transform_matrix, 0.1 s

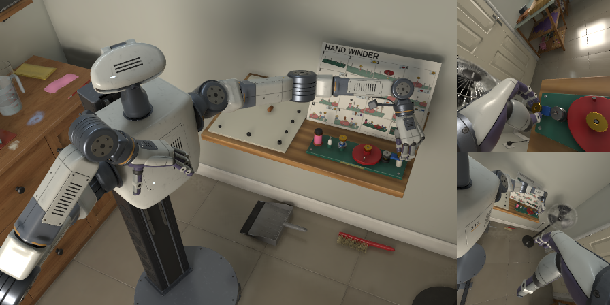R 300 -118 458, -1 0 -100, 18 98 0, 96, tips 15 -12 123, 21 106 124, 4 106 125, -13 107 122, -28 104 102. L 506 667 66, 1 1 -100, -83 56 0, 16, tips 14 -30 123, 23 -62 125, 6 -61 125, -10 -42 56, -22 -41 51. Base. Camera 935 -439 1186, -55 46 -70, 70 71 -9
right matrix: -0.983 0.184 -0.007 0.300 0.184 0.983 -0.002 -0.118 0.006 -0.003 -1.000 0.458; gripper: 0.096; thumb: 0.015 -0.012 0.123; index: 0.021 0.106 0.124; middle: 0.004 0.106 0.125; ring: -0.013 0.107 0.122; little: -0.028 0.104 0.102
left matrix: -0.565 -0.825 0.008 0.506 -0.825 0.565 0.007 0.667 -0.011 -0.003 -1.000 0.066; gripper: 0.016; thumb: 0.014 -0.030 0.123; index: 0.023 -0.062 0.125; middle: 0.006 -0.061 0.125; ring: -0.010 -0.042 0.056; little: -0.022 -0.041 0.051
base: 0.000 0.000 0.000

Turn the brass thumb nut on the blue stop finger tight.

right matrix: -0.983 0.184 -0.007 0.299 0.184 0.983 -0.002 -0.118 0.007 -0.003 -1.000 0.458
left matrix: -0.635 -0.773 0.001 0.505 -0.773 0.635 0.000 0.666 0.000 -0.001 -1.000 0.066; gripper: 0.001; thumb: 0.018 -0.064 0.107; index: 0.020 -0.040 0.116; middle: 0.005 -0.043 0.115; ring: -0.010 -0.043 0.056; little: -0.021 -0.041 0.051
